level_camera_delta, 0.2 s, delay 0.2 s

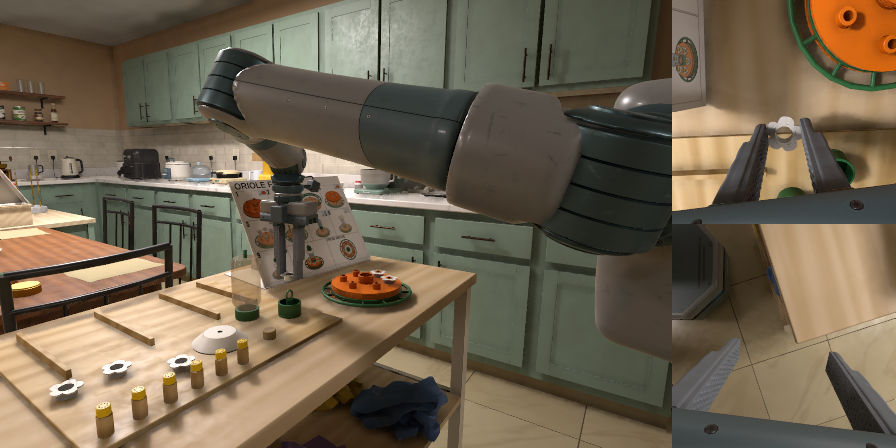R 424 146 1096, -20 97 -11, -46 0 89, 97. L -106 265 899, 0 100 0, 86 0 -51, 36. Base. Camera 1154, 0 17 99, 100 0 0

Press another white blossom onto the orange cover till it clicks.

R500500500 L594492556500537500490 B500500500
